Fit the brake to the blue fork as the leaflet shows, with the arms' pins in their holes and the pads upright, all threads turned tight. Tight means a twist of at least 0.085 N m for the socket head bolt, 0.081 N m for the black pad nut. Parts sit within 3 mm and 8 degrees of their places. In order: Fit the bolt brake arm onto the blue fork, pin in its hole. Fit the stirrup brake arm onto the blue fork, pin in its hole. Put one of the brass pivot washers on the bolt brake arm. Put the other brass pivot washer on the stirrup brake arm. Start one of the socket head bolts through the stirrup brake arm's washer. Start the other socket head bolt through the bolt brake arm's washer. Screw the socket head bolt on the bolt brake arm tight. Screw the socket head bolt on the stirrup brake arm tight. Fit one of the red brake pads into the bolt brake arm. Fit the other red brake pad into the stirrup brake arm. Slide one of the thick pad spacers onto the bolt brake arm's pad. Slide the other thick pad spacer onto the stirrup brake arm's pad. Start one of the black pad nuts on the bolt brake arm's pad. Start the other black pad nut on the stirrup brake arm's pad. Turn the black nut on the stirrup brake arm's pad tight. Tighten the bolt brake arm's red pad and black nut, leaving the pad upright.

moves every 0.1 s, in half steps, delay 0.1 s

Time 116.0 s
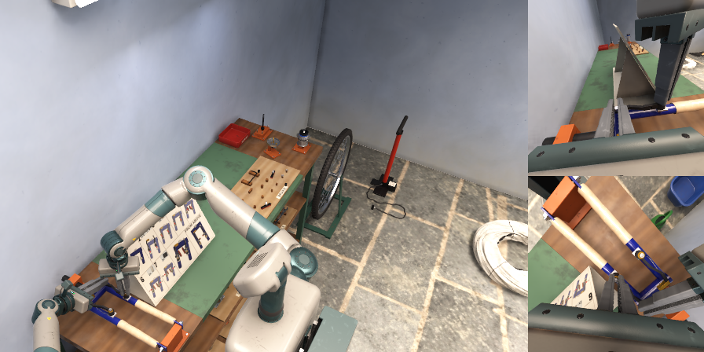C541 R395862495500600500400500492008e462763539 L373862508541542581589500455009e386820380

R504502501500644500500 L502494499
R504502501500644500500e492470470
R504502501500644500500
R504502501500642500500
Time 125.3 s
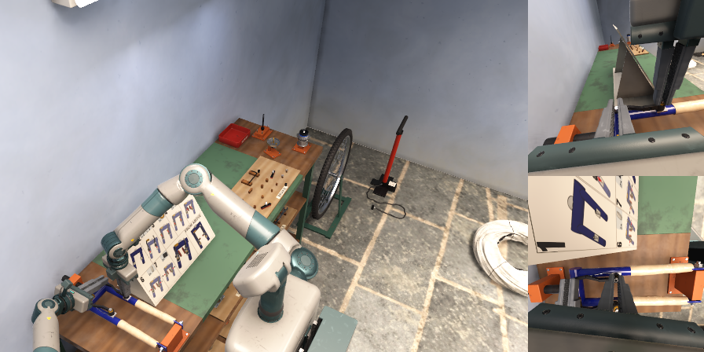C541 R395863495500600500578500438009e461753531 L373861508541542581589500455009e386820379

hold
hold
R502500499500498500510
R502500499500498500507
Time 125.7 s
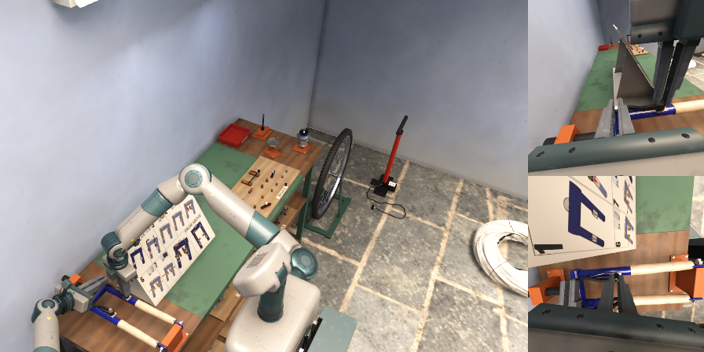C541 R395863495500600500577500436014e461753531 L373861508541542581589500455009e386820379

hold
hold
R502496501500474500500
R502496501500430500500
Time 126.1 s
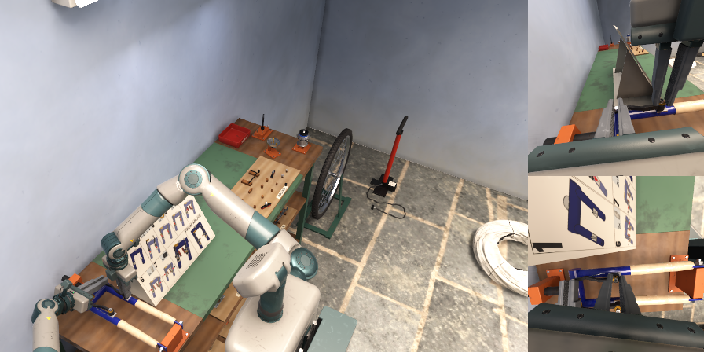C541 R395863495500600500578500437016e460753531 L373861508541542581589500455009e386820379

R502498501500388500500
R504500501500366500500
R504500501500360500500
R504498501500360500500
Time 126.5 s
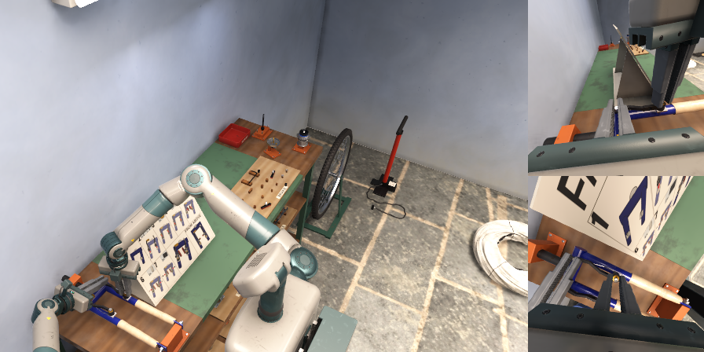C541 R396863495500600500600500496016e461757535 L373861508541542581589500455009e386820379

R502498501500360500500
R502498501500360500500e499534516
R502500501500358500500
R502498499500358500500
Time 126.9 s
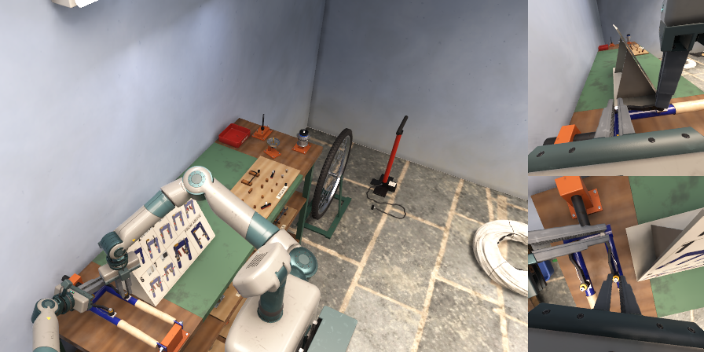C541 R395863495500600500570500571016e461764539 L373861508541542581589500455009e386820379

R502498499500358500500
R502498501500360500500
R502498501499360502500e499528510
R502498499500360500500
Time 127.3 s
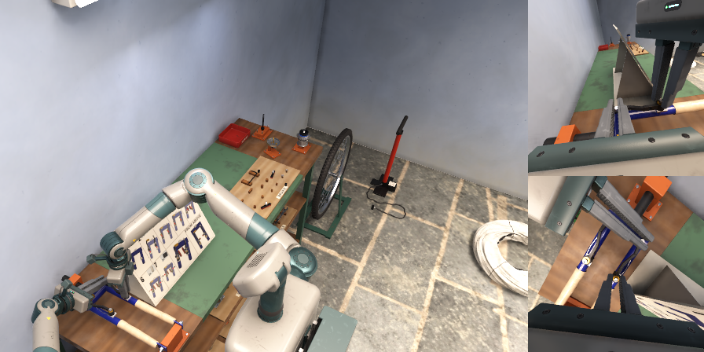C541 R395863495500600500493500600016e462769542 L373861508541542581589500455009e386820379

R502498499500358500500
R502498499500358500500
R502500501500358500500
R504498501500360500500e498524506
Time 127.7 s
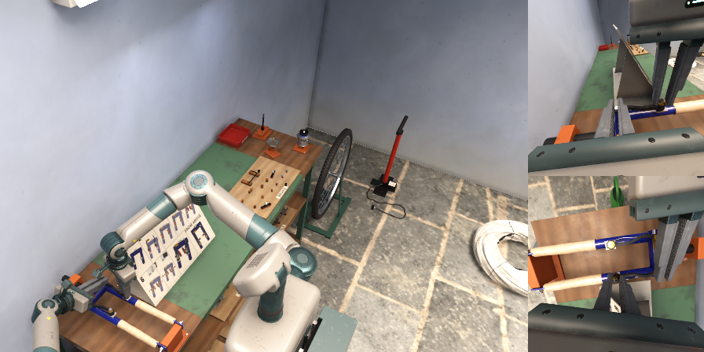C541 R395863495500600500421500561016e462773543 L373861508541542581589500455009e386820379

R504500501500360500500
R502498501500360500500
R502498501500358500500
R502498499500358500500e498520501
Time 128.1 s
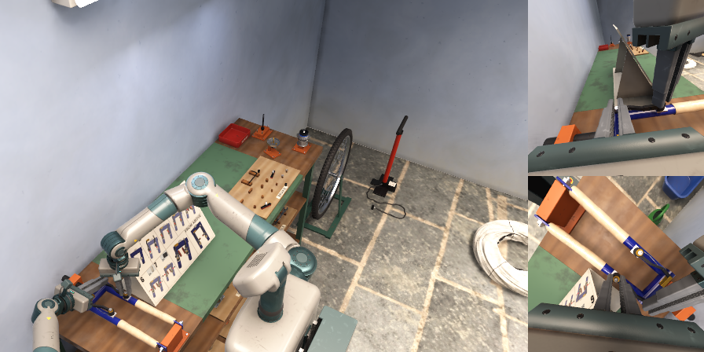C541 R395863495500600500402500482016e462776545 L373861508541542581589500455009e386820379

R502498499500358500500
R502498499500358500500
R502498499500360500500
R504500501502360501500e496516499
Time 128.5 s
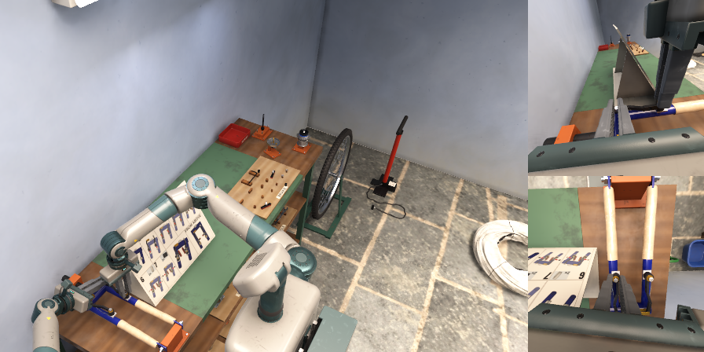C541 R395863495500600500449500414016e462779546 L373861508541542581589500455009e386820379

R504498501502360501500
R502498501502358501500
R502498499500384500500
R502498499500428500500
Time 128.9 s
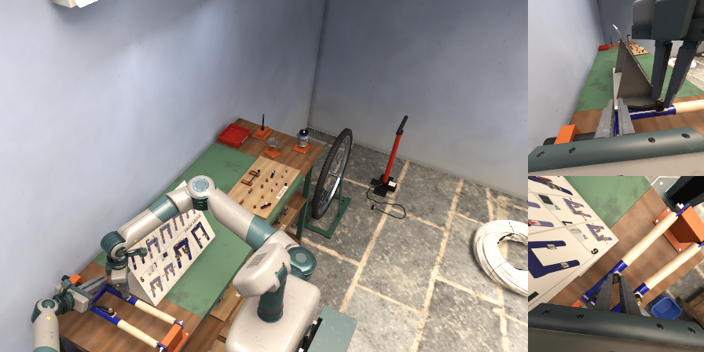C541 R395863495500600500529500404016e462782546 L373861508541542581589500455009e386820379

hold
hold
hold
hold
R502498501500500500484
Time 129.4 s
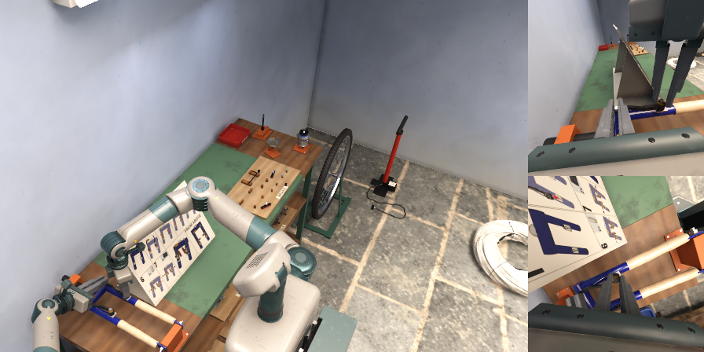C541 R396863495500600500549500413016e462783546 L373861508541542581589500455009e386820379

hold
hold
hold
R502498499500526500500
R502498499500570500500e497492495
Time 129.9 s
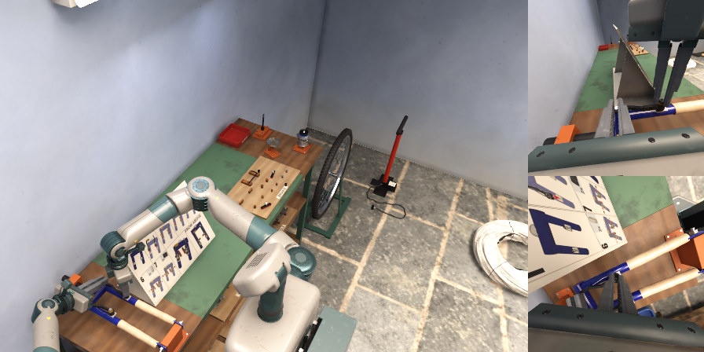C541 R395863495500600500549500413008e462783546 L373861508541542581589500455009e386820379

R502498499500612500500
R502498499500634500500
R502500499500640500500
R502500501500640500500e499488496
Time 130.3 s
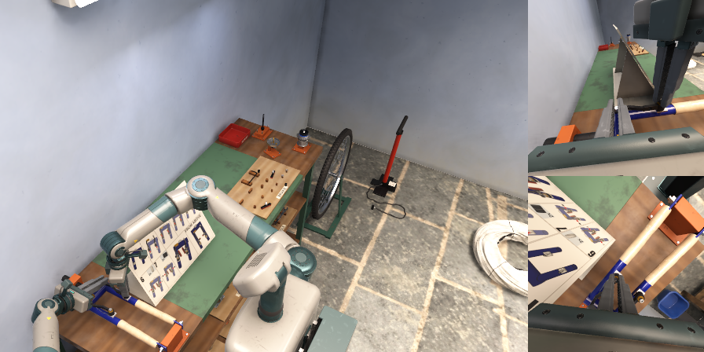C541 R395863495500600500498500400008e462781546 L373861508541542581589500455009e386820379

R502500501500640500500
R502500501500640500500
R502500501500642500500
R502500501500642500500
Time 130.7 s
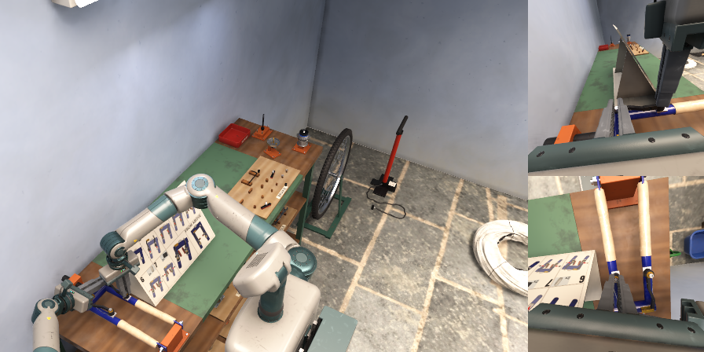C541 R395863495500600500424500435008e462778545 L373861508541542581589500455009e386820379

R502500501500642500500e498486493
R502500501500640500500
R504500501500640500500
R504500501500640500500
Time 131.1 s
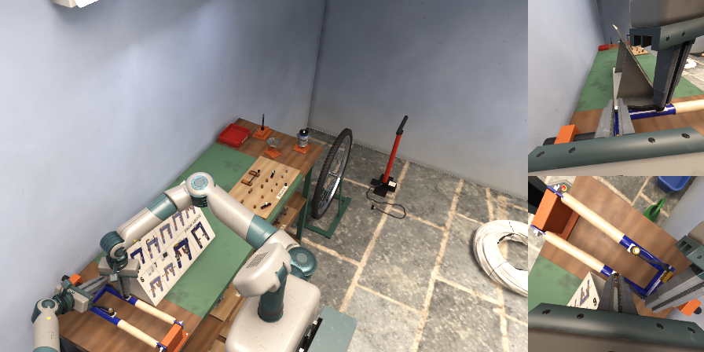C541 R395863495500600500401500513008e462776544 L373861508541542581589500455009e386820379

R504500501500642500500e495480488
R504500501500642500500
R504500499500642500500
R504500499500640500500
